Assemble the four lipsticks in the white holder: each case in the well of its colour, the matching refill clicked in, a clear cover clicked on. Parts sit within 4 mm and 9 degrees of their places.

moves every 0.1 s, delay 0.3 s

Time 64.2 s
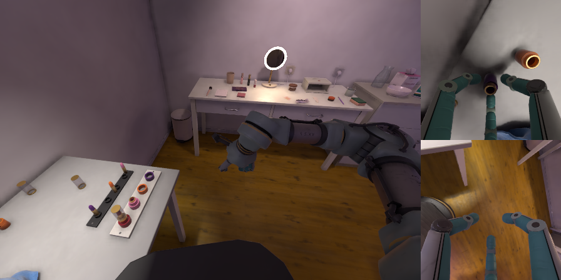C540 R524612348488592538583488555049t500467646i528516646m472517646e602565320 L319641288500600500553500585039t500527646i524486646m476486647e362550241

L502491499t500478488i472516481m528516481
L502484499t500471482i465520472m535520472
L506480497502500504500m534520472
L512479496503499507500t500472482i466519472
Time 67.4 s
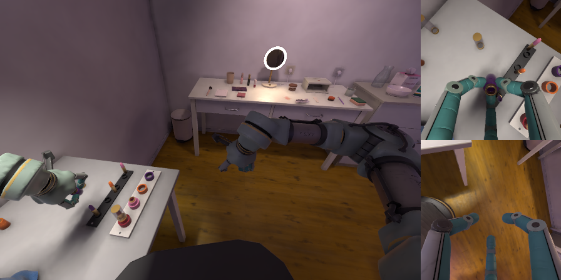C540 R524612348488592538583488555049t500467646i528516646m472517646e601565320 L395618324476587543556476580019t500518645i515491645m485491645e364578243

L541498534494501492500
L540501532491501492500
L541505531488501493500
L539509529486501493500
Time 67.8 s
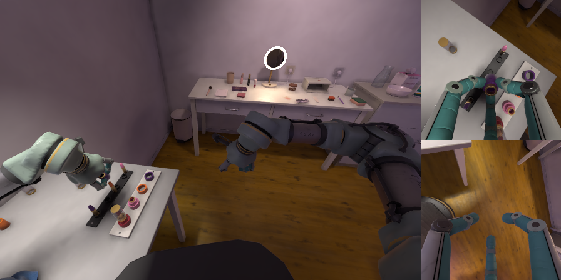C540 R524612348488592538583488555049t500467646i528516646m472517646e601564320 L411616338485589543555471579019t500517645i515491645m485491645e370579262

L537513527485501494500
L532515523484500495500
L527517519483500496500
L521519514484500497500e534490532
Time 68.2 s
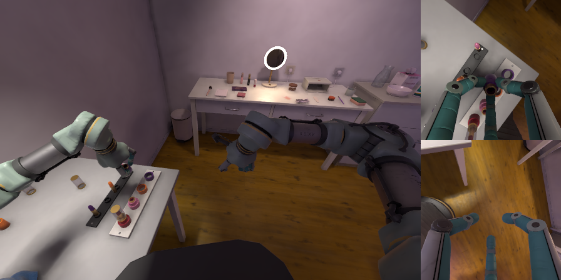C540 R524612348488592538583488555049t500467646i528516646m472517646e601564320 L426619350494596528553479582019t500517645i515491645m485491645e382580280

L517521510486500498500e529491525
L510517505491500499500e521495517
L505509501495500499500e512498509
Le505501503
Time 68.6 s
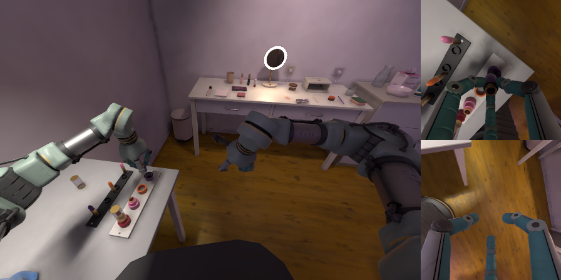C540 R524612348488592538583488555049t500467646i528516646m472517646e601564319 L435627356500600506553495585019t500518645i515491645m485491645e395578293

L500499499
hold
hold
L500498499
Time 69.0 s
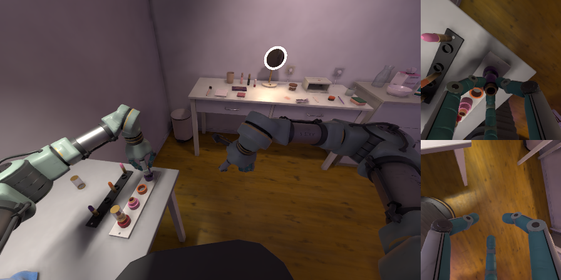C540 R524612348487592538583488555049t500467646i528516646m472517646e601564319 L437631357501600500552500585019t500518645i515491645m485491645e399576297

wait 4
L499499499
hold
L499499499
hold
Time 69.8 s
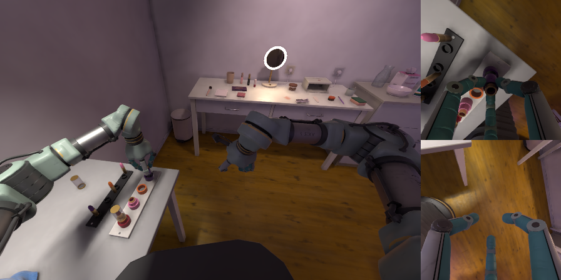C540 R524612348487592538583488555049t500467646i528516646m472517646e601564319 L437631357501600500552500585019t500518645i515491645m485491645e400577297

hold
L500499499
L500500498
L500502498501500500500
L500503498
L500504499
L500504499
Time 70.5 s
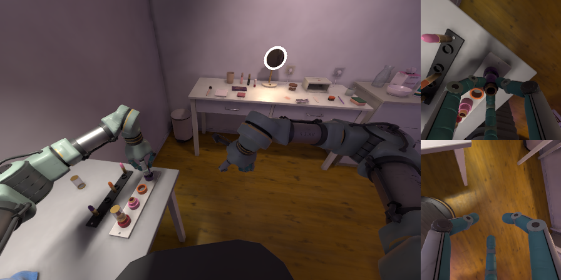C540 R524612348487592538583488555049t500467646i528516646m472517646e601564319 L437631357501600500552500585019t500518645i515491645m485491645e399577297

L500504499
L500504499
L500504499t500473484i465519472
L500505499
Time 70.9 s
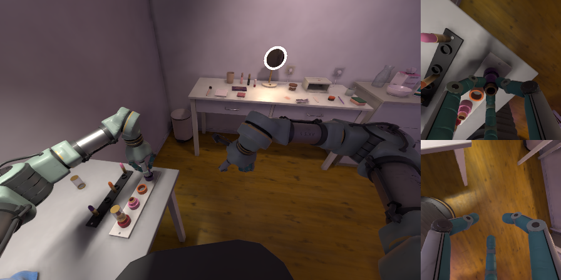C540 R524612348487592538583488555049t500467646i528516646m472517646e601564319 L437633357501600501552499585019t500518645i515491645m485491645e399578296

L500506499
L500505499
L500504499
L500504499
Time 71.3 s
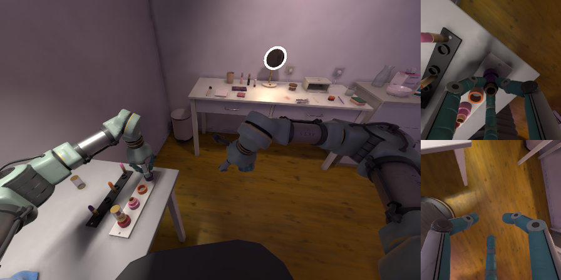C540 R524612348487592538583488555049t500467646i528516646m472517646e601564320 L437635357501600501552499585019t500518645i515491645m485491645e399580296

L500504499
L499504499
L499504499
hold
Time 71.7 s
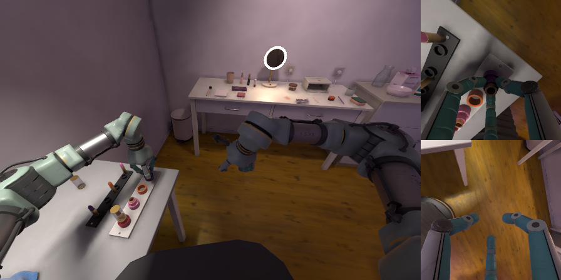C540 R524612348487592538583488555049t500467646i528516646m472517646e601564319 L437637357501600501552499585019t500518645i515491645m485491645e400581296

L500499499
hold
hold
hold
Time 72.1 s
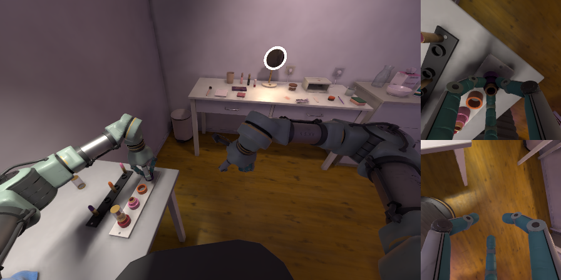C540 R524612348487592538583488555049t500467646i528516646m472517646e601564320 L437638357501600501552499585019t500518645i515491645m485491645e400582296

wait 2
L499497499t500478488i471516479m530516479
L499496499t500491496i488507494m513507494
Lt500501500i501500500m499500500
L500496499t500502500i501499500m499499500
L500492499t500503499i502499499m498499499
L499486498501500501500t500503499i503498499m498498499
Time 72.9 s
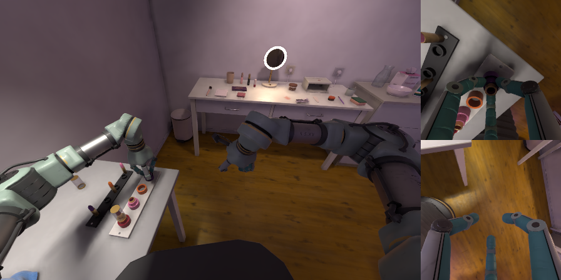C540 R524612348487592538583488555049t500467646i528516646m472517646e601564319 L437638357501600501552499585021t500518645i515491645m484491646e400581296

L494475495505500501500t500507500i507496500m493496500
L486466491509500502500t500506501i507496501
L471465485513500502500t500505502m495497502
L459470478515500503500i503499501
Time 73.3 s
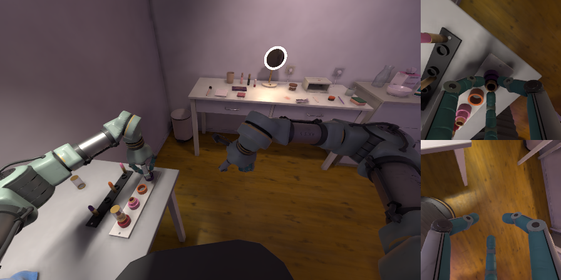C540 R524612348487592538583488555049t500467646i528516646m472517646e601564319 L436635357500600501552499585028t500523644i518489645m481489645e399580296

L449479474516500505500m499499501
L447484473516500507500
L446490473514499508500e463501450
L446492474513499509500
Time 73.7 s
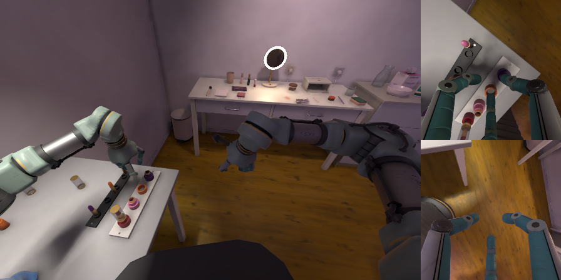C540 R524612348487592538583488555049t500467646i528516646m472517646e601564319 L425623352497598518553486584041t500529646i524486646m475486647e387575287

L446495474511499510500
L446496474509499510500
L446498474506498510500
L446499474503498509500
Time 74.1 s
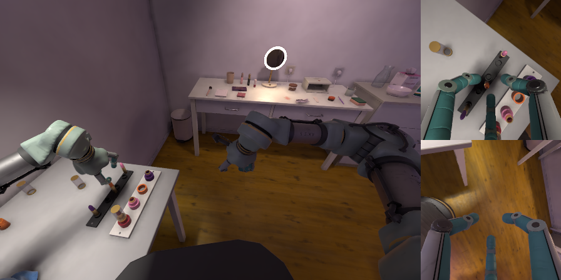C540 R524612348487592538583488555049t500467646i528516646m472517646e601565320 L405620343486592536554477581042t500529647i525486646m475485647e373575268

L446500475500498508500
L446501475498499506500
L446502476495499504500
L446503476493498502500
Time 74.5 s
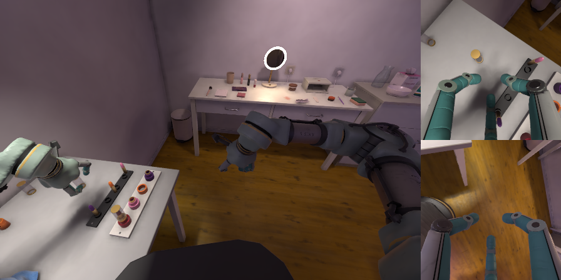C540 R524612348487592538583488555049t500467646i528516646m472517646e601565320 L384619333474587542555478580042t500529647i525486646m475485647e364572250

L446504476491498500500
L445505476489498498500
L445506476488499495500
L446507476487499493500
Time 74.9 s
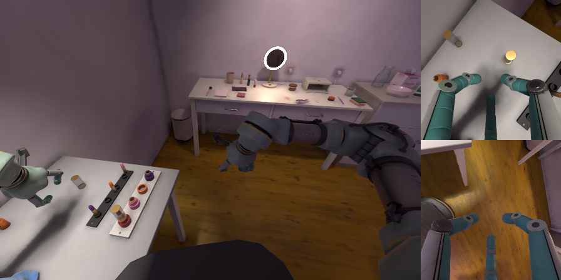C540 R524612348488592538583488555049t500467646i528516646m472517646e601565320 L364621324470589535555486583042t500529647i525486646m475485647e361568237

L447509476487499491500
L449512478487500489500
L456514481488500488500
L464515485489500488500
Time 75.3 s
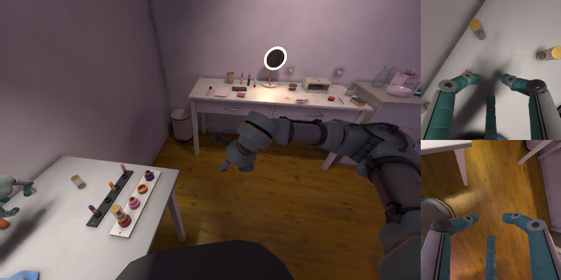C540 R524612348488592538583488555049t500467646i528516646m472517646e601565320 L343624315476595520553495585042t500529647i525486646m475485647e360565232

L477513490490500488500
L487510494492500490500
L496504497495500494500
hold
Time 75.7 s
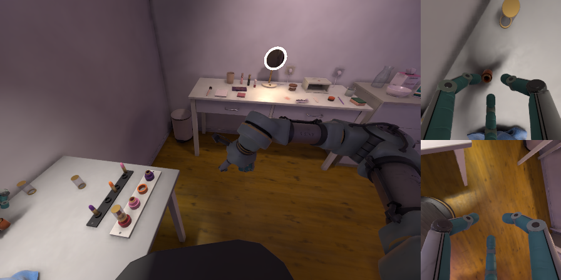C540 R524612348488592538583488555049t500467646i528516646m472517646e602565320 L328630308492600506552499585042t500529647i525486646m475485647e361567238

hold
hold
L501499499
hold
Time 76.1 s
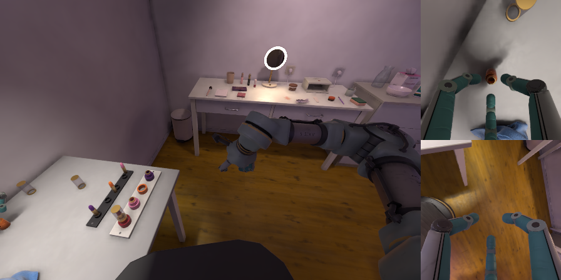C540 R524612348488592538583488555049t500467646i528516646m472517646e602565320 L326632307500600500552500585042t500529647i525486646m475485647e363568246

hold
L501498499
hold
hold
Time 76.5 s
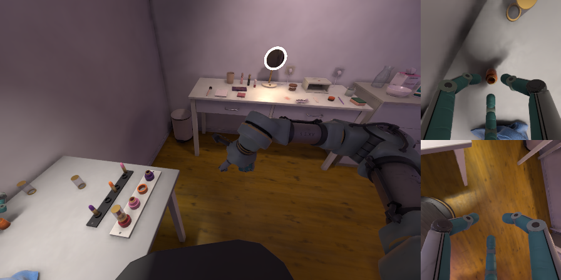C540 R524612348488592538583488555049t500467646i528516646m472517646e602565320 L326632307499600500552501585042t500529647i525486646m475485647e363568246

hold
hold
L502498499
hold
hold
L502498499
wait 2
L502502498
L502507498
L502513498
L502516499
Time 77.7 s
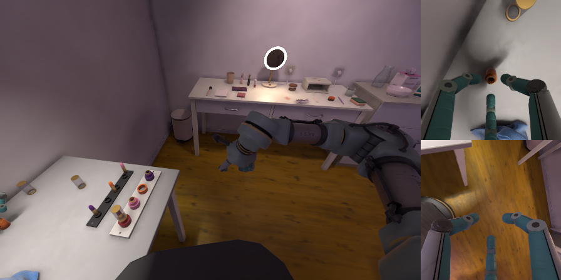C540 R524612348488592538583488555049t500467646i528516646m472517646e602565320 L326632307499600500552501585042t500529647i525486646m475485647e363568246

L501516499
L501512499
L502506499
hold
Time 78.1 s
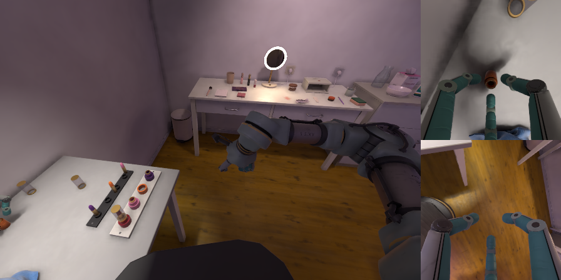C540 R524612348488592538583488555049t500467646i528516646m472517646e602565320 L327638306499600500552501585042t500529647i525486646m475485647e363570246

hold
L501498499
hold
hold
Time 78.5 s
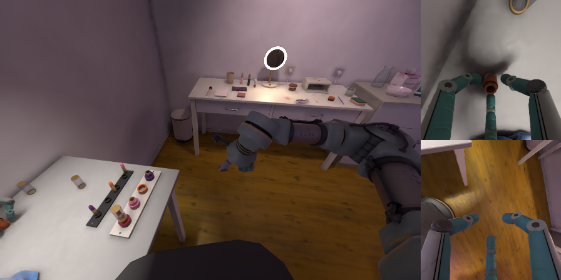C540 R524612348488592538583488555049t500467646i528516646m472517646e602565320 L327641306499600500552501585042t500529647i525486646m475485647e364572246

hold
L501498500501500499500t500492500i494504501m508505500
Lt500488500i490506501m511506500
Lt500489500i490506500
Lt500492497i489506495m511507495
L502492499t500484491i479512486m521513486
L503485499500500501500t500483491i478512486m522513485
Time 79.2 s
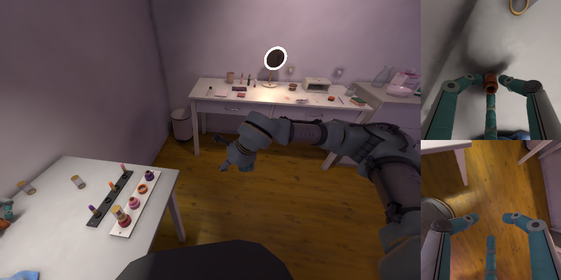C540 R524612348488592538583488555049t500467646i528516646m472517646e602565320 L326641307500600500552500585029t500522647i521488647m480489647e364572247

L511473501503500504500t500481490i477512486m523513485
L521465504506500508500t500477487i472515481m527516480
L536463508509501511500t500476486i471515479m528517479
L547467511511501513500
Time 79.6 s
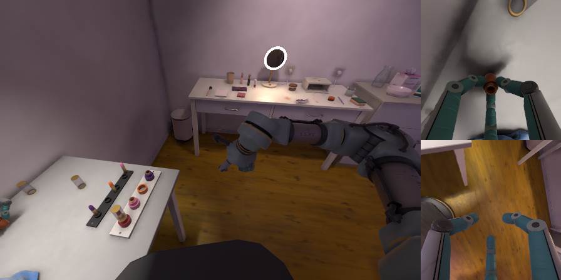C540 R524612348488592538583488555049t500467646i528516646m472517646e602565320 L327639307500600501552499585020t500518646i516491646m485491646e364571246

L556474514512501513500i470516478m529518478
L560479515514501512500
L562484516514502510500t500476486
L562487516514502508500m529519478
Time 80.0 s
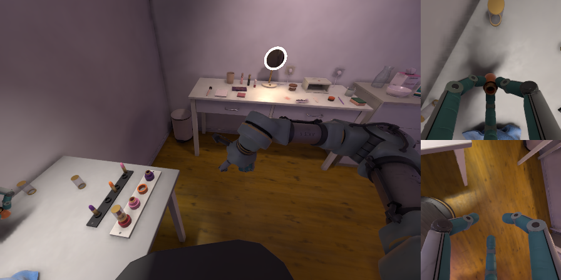C540 R524612348488592538583488555049t500467646i528516646m472517646e602565320 L337627310487599510553498585020t500517645i516491646m485490646e361566235

L562489517513503506500
L562490517512503504500
L561492517510503501500
L561494517508503498500
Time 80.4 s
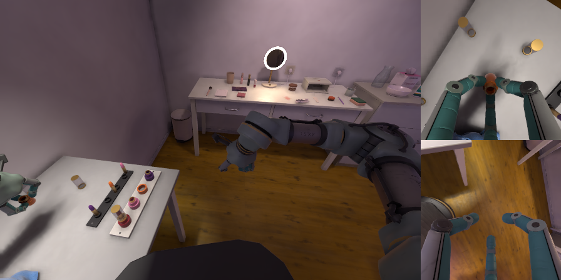C540 R524612348488592538583488555049t500467646i528516646m472517646e601565320 L358620317473592527555492583020t500517645i516491646m485491646e360565232

L561496517505503495500
L561497517502503494500
L561499518498503492500
L561500518495504491500
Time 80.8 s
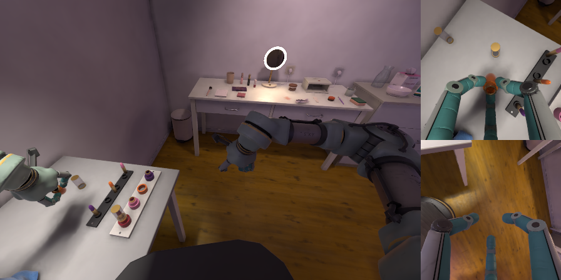C540 R524612348488592538583488555049t500467646i528516646m472517646e601565320 L381618324472587540559482579020t500517645i516491646m485491646e362569240

L561503518492503490500
L560506518489503490500
L558511518486502491500
L556514518484502492500
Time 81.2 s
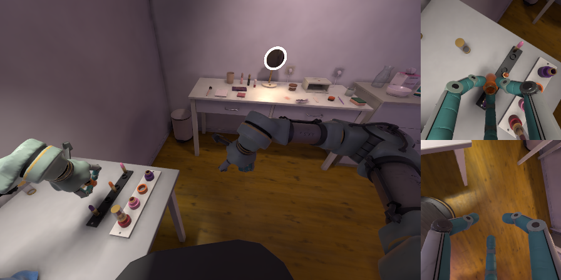C540 R524612348488592538583488555049t500467646i528516646m472517646e601565320 L403618331482589541560477577020t500517645i516491646m485491646e367574256

L548519515482502493500
L537522512482502495500
L522521507483502497500
L510516503486501498500i469515479m528520478
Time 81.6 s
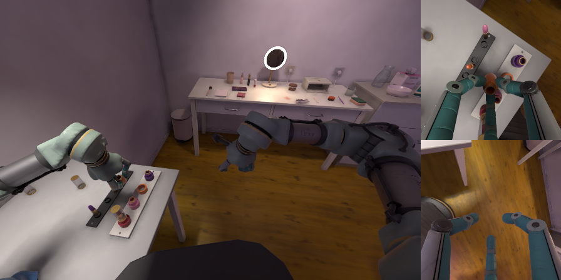C540 R524612348488592538583488555049t500467646i528516646m472517646e601565320 L425622338494596526560483579020t500517645i516491646m485491646e378577276

L503508501491501498500
L500503499496500499500
hold
hold
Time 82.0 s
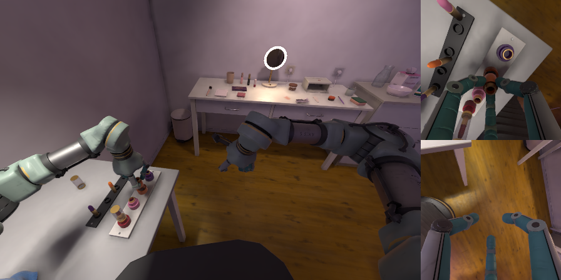C540 R524612348487592538583488555049t500467646i528516646m472517646e601565319 L435630341499600504561497579020t500517645i516491646m485491646e388579287

L500498499
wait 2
L500499499i471516479m529518478
L499499500
hold
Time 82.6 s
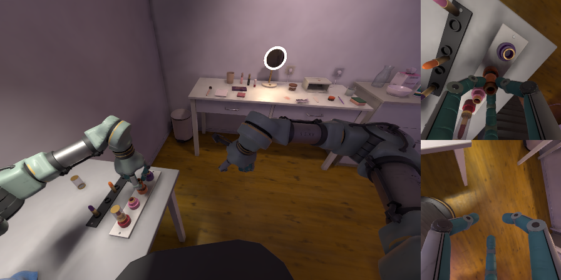C540 R524612348487592538583488555049t500467646i528516646m472517646e601565320 L435631341500600500561500579020t500517645i515491646m484492646e389579288

hold
hold
hold
hold
